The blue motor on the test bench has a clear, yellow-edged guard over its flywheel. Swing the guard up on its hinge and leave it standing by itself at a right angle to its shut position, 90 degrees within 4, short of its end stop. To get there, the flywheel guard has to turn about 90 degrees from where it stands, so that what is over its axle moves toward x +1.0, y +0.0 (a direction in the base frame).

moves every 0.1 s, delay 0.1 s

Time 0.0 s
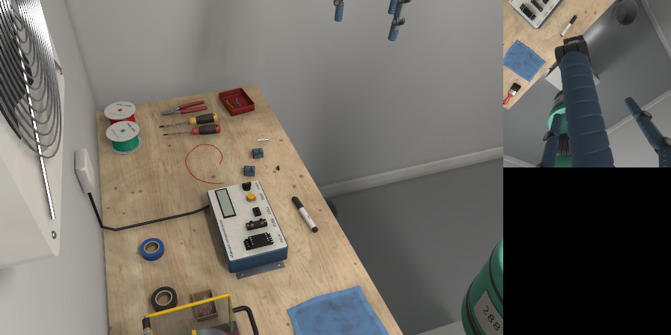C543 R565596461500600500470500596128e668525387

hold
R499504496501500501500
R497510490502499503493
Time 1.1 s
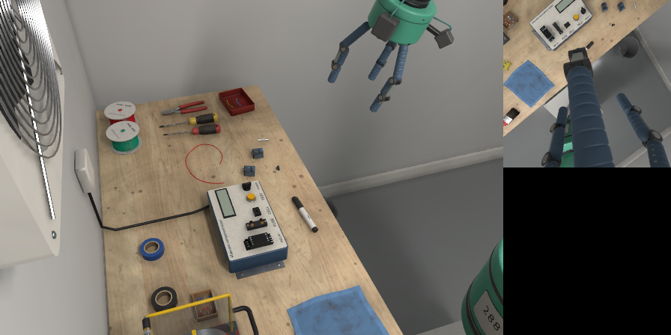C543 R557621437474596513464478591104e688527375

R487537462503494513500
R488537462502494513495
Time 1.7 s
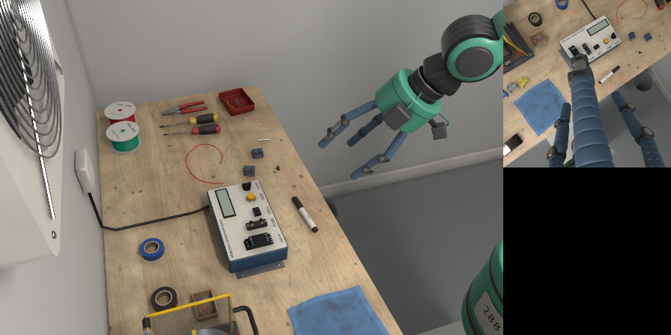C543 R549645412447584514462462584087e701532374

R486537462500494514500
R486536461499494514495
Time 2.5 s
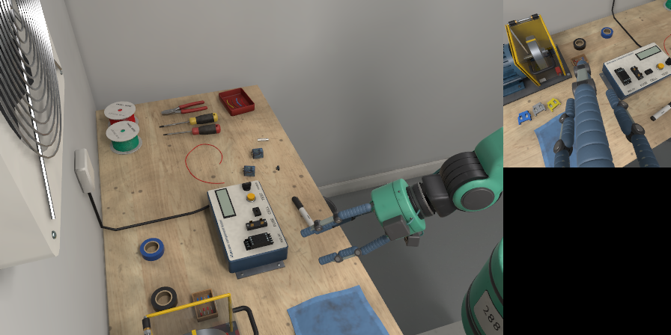C543 R535676381418557502467449580065e684538380

R478536463495494513500
R477535464495494513495
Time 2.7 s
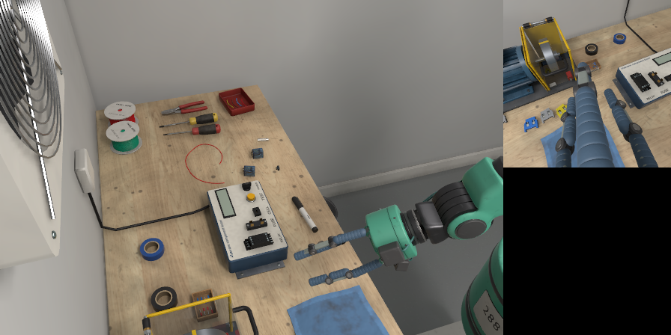C543 R531683373413549497468448580059e672542380

R473535467496495511500
R470534469497495509495
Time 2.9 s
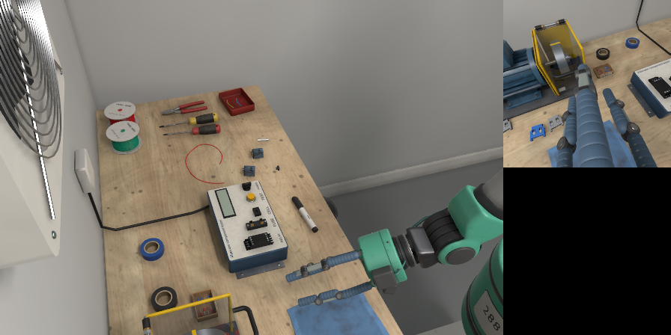C543 R526691366409542492470448580054e659547378

R468529475497496506500
R467523484498497503491
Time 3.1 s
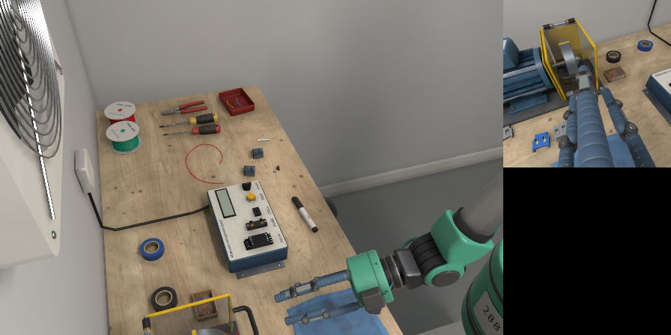C543 R519698360407536489470448580049e645554376

R470515491
R474511495
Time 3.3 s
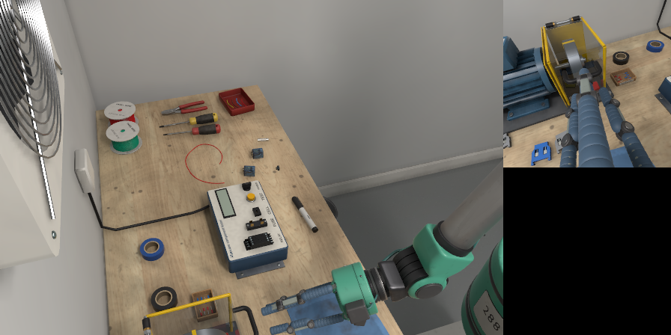C543 R512702357407535487470449580040e636560374

R480507497
R487504498
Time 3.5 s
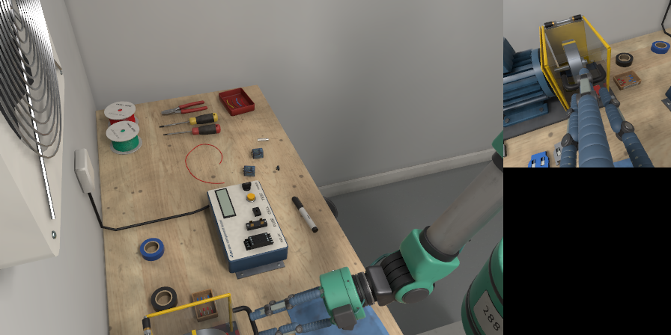C543 R507704356407535487470449580040e630562373

R493502499
hold
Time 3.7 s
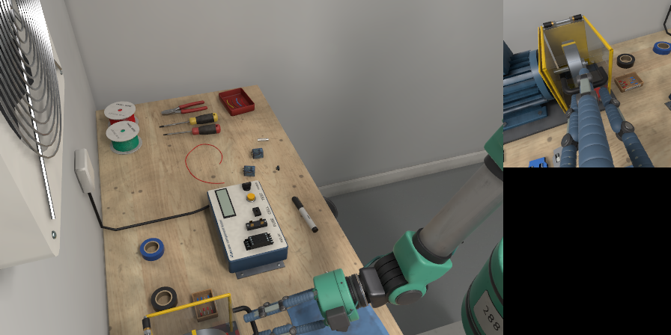C543 R505705355407535487470449580040e628564373

hold
hold
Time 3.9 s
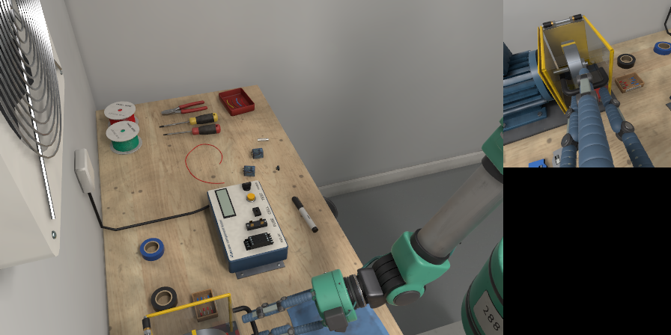C543 R504705355407535487470449580040e627564373

R500500500500500500460
hold
hold
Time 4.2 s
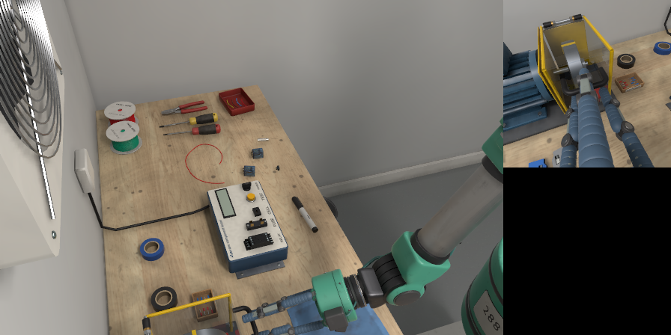C543 R504705355407535487470449580040e627564373

hold
hold
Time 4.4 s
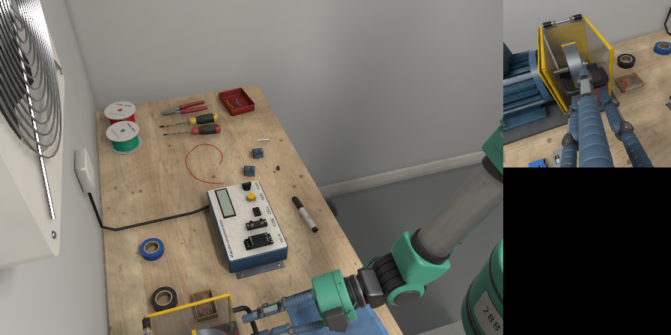C543 R504705355407535487470449580030e627564373

hold
R501501500500500500500
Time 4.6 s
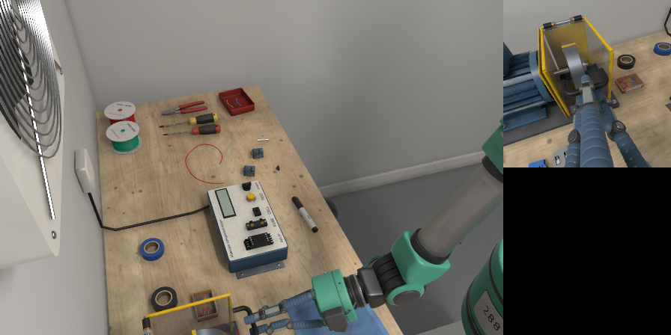C543 R504705355407534487470448580017e627564373

R501497501
R502492501501500498500
R502481501501500496500
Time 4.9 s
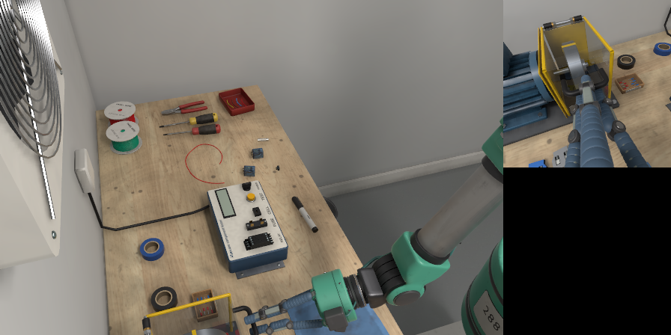C543 R504705355407534487470448580017e627564373

R502467501502500493500
R500458500502499492500
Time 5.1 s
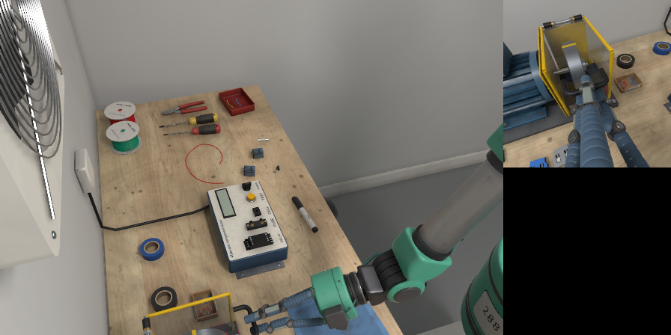C543 R505702355408538487468449579017e631560373

R496454499502499491500
R491451497503499491500
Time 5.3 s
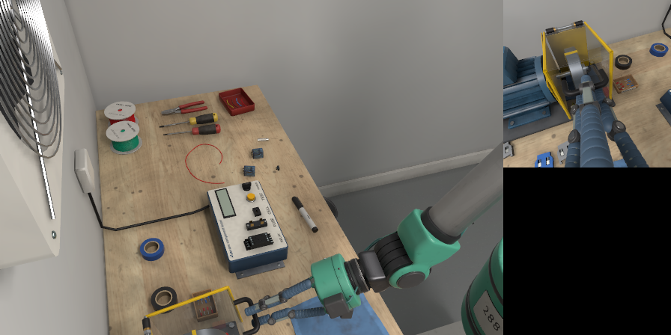C543 R505694356412545488463450578017e639553374

R486450496503499491500
R481452494502499491500
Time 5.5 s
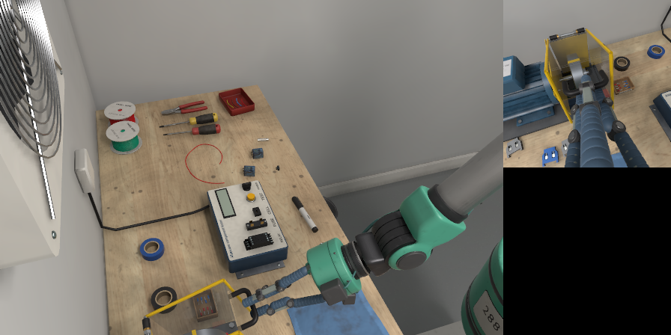C543 R504684355416553488458451577017e647547375

R476453493502499490500
R471457491503498490500
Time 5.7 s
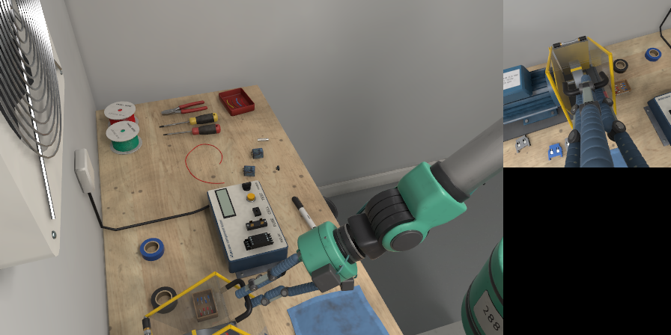C543 R500675354421560489454454576017e651542376

R467459490503498490500e489495498
R464464489502498490500e480499496
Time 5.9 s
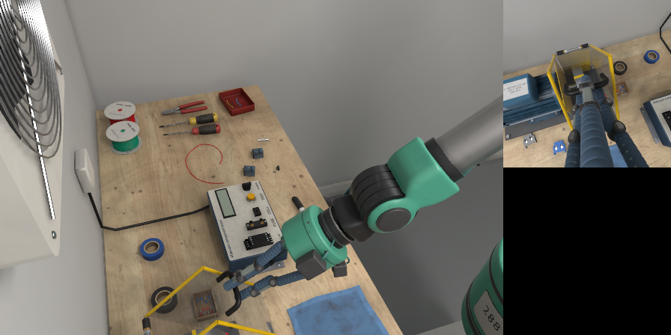C543 R495666353426567489449457574017e651540376

R461467487502498490500e471501494
R458472486502498490500
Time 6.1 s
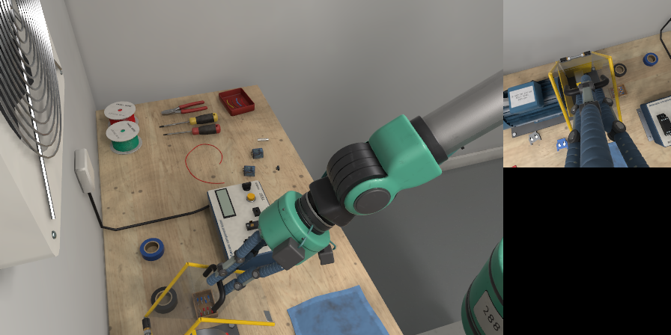C543 R489658351433573490445460573017e647539375

R456477486502498490500
R459483487502498491500
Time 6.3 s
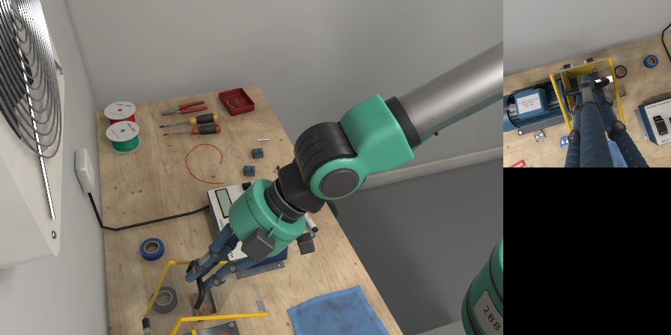C543 R480652348440579490441464572017e639539374

R465488488502498493500
R475493491501499496500
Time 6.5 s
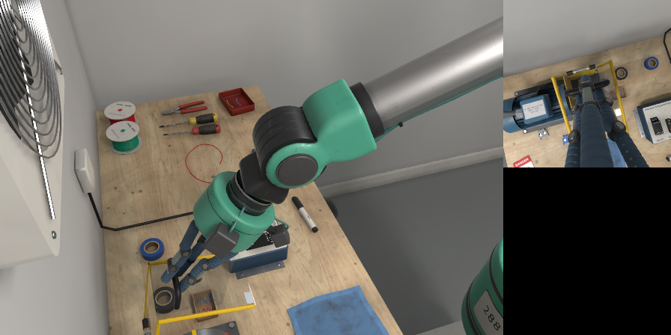C543 R472648345447584491438468571017e629541372

R483496494500499499500
R491498496500499500500
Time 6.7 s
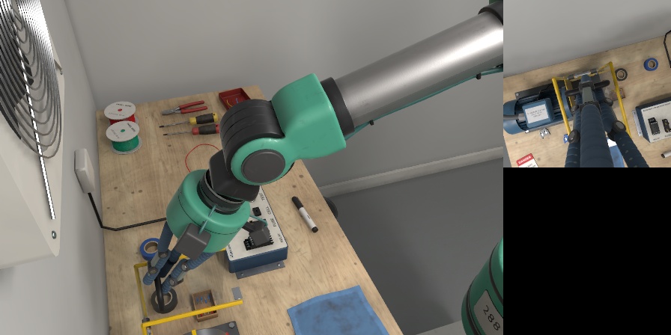C543 R466647344451587492436470571017e623543370

hold
R498499498
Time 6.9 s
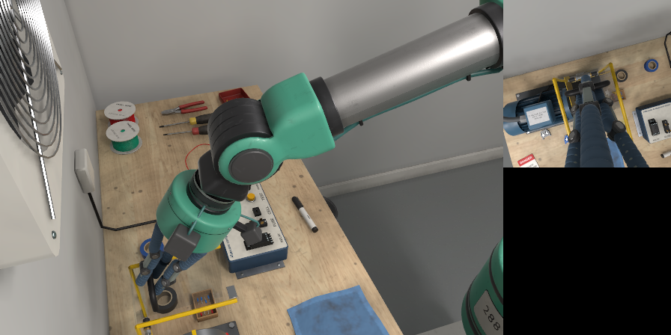C543 R465646343452587493436470571017e620544370

hold
R499499499499499501515
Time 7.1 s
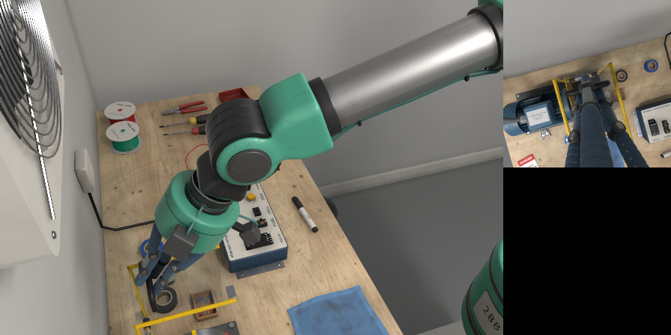C543 R464646343451587493436470571017e620544370

hold
hold
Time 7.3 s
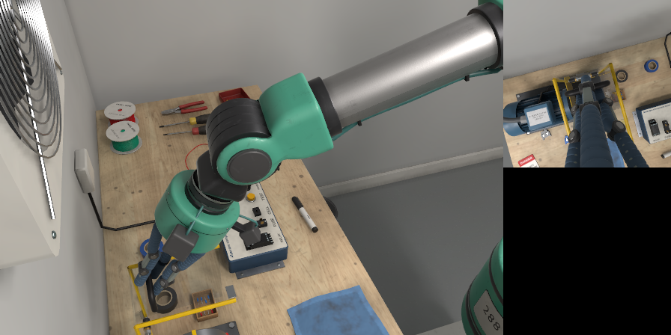C543 R464646343451587492436470571017e620544370

hold
hold
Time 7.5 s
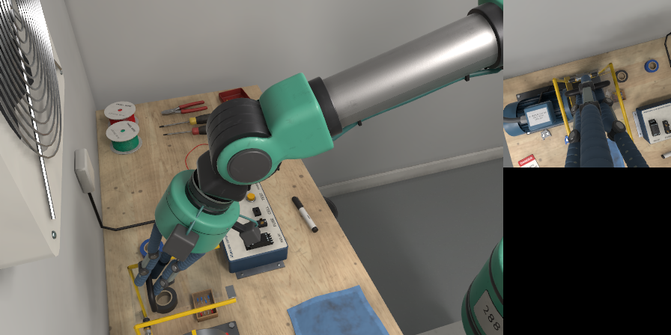C543 R464646343451587492436470571019e620544370

hold
R500500500500499500506
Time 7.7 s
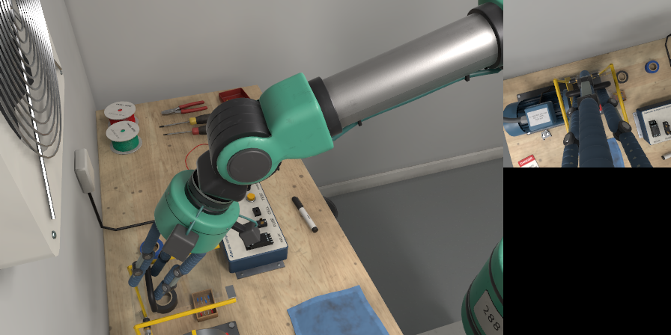C543 R464646343451587492436470571032e620544370

R503494500
R509484501500500500540
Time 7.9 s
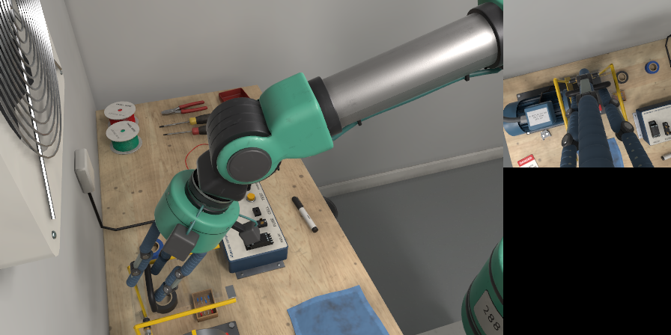C543 R464646343451587492435470570038e620544370

R516471503500500500540
R521462504500500500540
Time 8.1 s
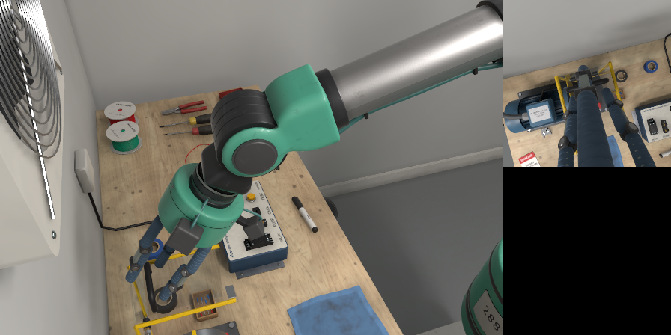C543 R467642343451587492435470570061e623543370

R523459504500500500540
R523460504500500500540
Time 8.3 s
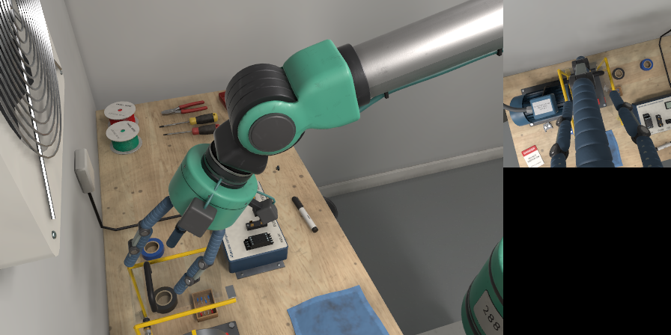C543 R471633344450586491435470570079e628540371

R518467503500500499540
R513476502500500499540
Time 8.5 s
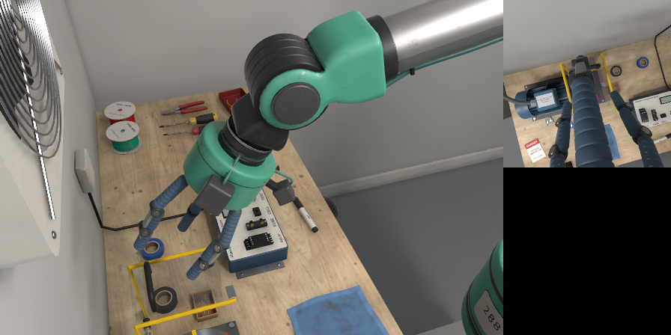C543 R476625345450586491435470570090e635537372

R507487501500500499527
hold
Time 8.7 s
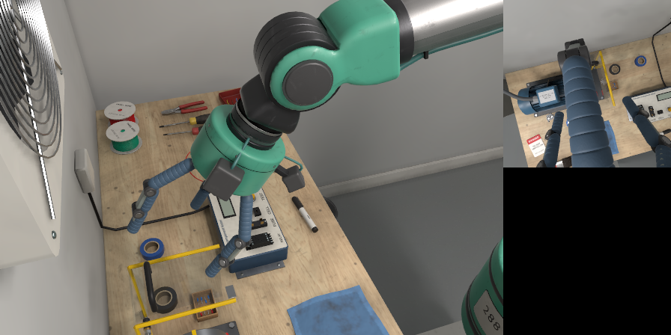C543 R478620345451586491435470570125e638535373

hold
hold
